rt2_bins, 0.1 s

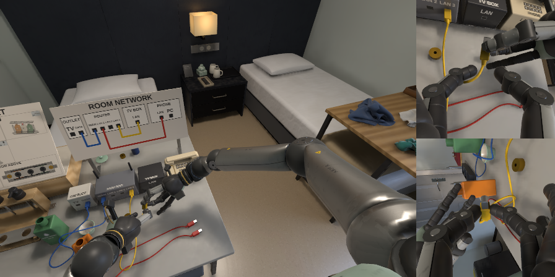R 546 61 895, -11 92 -37, 16 -35 -92, 8, tips 0 -14 145, 23 78 145, 0 12 146, -23 78 145. L 496 88 919, 70 -32 -64, -15 -94 30, 21, tips 0 20 145, 23 -103 129, 0 -19 147, -23 -102 129. Base. Camera 133 -27 1541, 70 -24 -68, -33 -95 0

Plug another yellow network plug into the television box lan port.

0 128 128 128 128 127 129 255 128 128 128 128 128 128 128 128 128 128 128 128 128 128 128 128 128 128 212 128 128 128 128 128 128 128 128 128 128 128 128 128 128 128
